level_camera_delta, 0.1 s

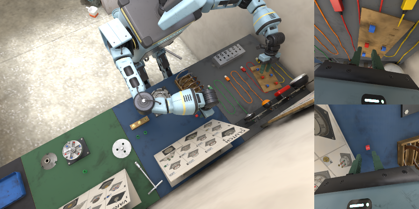R 239 979 339, -1 100 0, -45 0 89, 31. L 681 987 627, 13 91 -40, 96 -1 28, 30. Base. Camera 1053, -1 93 37, 100 1 0

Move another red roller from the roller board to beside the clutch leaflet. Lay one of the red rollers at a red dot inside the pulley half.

R502505501500500500500 L500500500 B500500500
